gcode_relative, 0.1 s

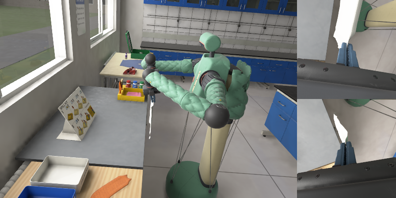R 495 35 377, -20 26 -95, -98 -1 20, 2. L 495 343 377, -20 -27 -94, -98 0 21, 3. Base. Camera 544 1641 978, -1 -91 -42, -100 -2 8

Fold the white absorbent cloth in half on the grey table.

T1 G91 G1 X0.0 Y0.0 Z0.0 A0.0 B0.0 C0.0 S0.0
T2 G91 G1 X0.0 Y0.0 Z0.0 A0.0 B0.0 C0.0 S4.9
